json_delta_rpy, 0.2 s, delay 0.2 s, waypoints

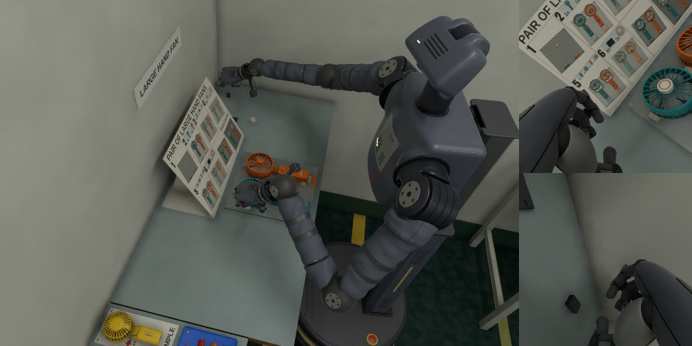R 634 -653 49, 16 -55 -82, 97 22 4, 15, tips 17 26 106, 17 68 108, 6 43 74, -9 40 66, -21 39 60. L 470 42 137, 3 -2 -100, -87 50 -3, 21, tips 17 -22 107, 17 -72 108, 6 -43 74, -10 -40 66, -21 -39 60. Base. Camera 440 779 1169, 1 -64 -76, -100 -8 6

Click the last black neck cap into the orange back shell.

{"right": {"position": {"x": 0.4, "y": 0.9, "z": -13.8}, "rotation": {"roll": 0.0, "pitch": 0.0, "yaw": 0.1}, "thumb": {"thumb_x": 0.0, "thumb_y": -0.2, "thumb_z": 0.1}, "index": {"index_x": 0.1, "index_y": 0.1, "index_z": 0.2}, "middle": {"middle_x": 0.0, "middle_y": 0.5, "middle_z": -0.7}, "ring": {"ring_x": 0.0, "ring_y": 0.0, "ring_z": 0.1}, "little": {"little_x": 0.2, "little_y": 0.0, "little_z": 0.2}}, "left": {"position": {"x": 0.2, "y": 0.2, "z": -0.3}, "rotation": {"roll": 0.0, "pitch": 0.1, "yaw": -0.3}, "grip": 0.23, "thumb": {"thumb_x": -0.8, "thumb_y": 0.2, "thumb_z": -0.5}, "index": {"index_x": -0.4, "index_y": -0.3, "index_z": -0.2}, "middle": {"middle_x": 0.0, "middle_y": 0.0, "middle_z": 0.1}, "ring": {"ring_x": 0.0, "ring_y": 0.0, "ring_z": 0.1}, "little": {"little_x": 0.6, "little_y": 0.2, "little_z": -0.5}}}
